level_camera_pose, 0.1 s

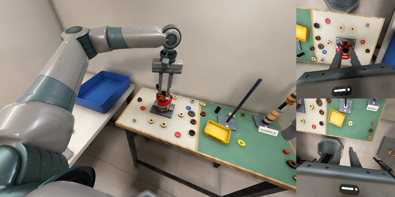R 388 272 149, 0 100 0, 93 0 -37, 29. L 83 372 465, 0 100 0, -99 0 12, 29. Base. Camera 1320, 0 68 74, 100 0 0
R597568287500600500593500463029 L521593366500600500401500512029 B500500500

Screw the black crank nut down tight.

L521593366500600500413500450029
